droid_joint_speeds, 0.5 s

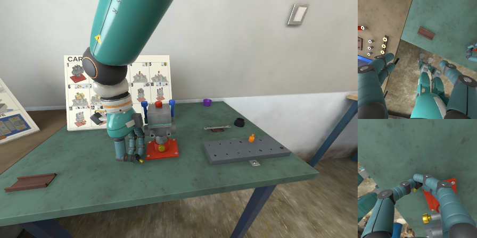R joints 114 3 -129 63 -44 49 -104, 462 76 28, 0 -4 -100, 96 -28 1, 1, tips 0 -10 144, 12 0 143, -12 15 147. L joints 79 94 -66 121 -79 84 -24, 372 340 220, 1 -1 -100, 35 -94 1, 95, tips 0 56 146, 12 -55 147, -12 -56 147. Torso joints 480. Base. Head -9 29. Camera 198 -14 282, 87 -13 -48, -15 -99 0

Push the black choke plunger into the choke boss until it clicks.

[0.13, 0.02, 0.05, 0.14, 0.01, 0.00, 0.10, 1.00, 0.000, 0.000, 0.000, 0.000, 0.000, 0.000, 0.000, 0.000, 0.000, 0.00, 0.00, 0.00, 0.00, 0.00, 0.00, 0.00, 0.25, 0.000, 0.000, 0.000, 0.000, 0.000, 0.000, 0.000, 0.000, 0.000, 0.000, 0.000, 0.000, 0.000, 0.00, 0.00]
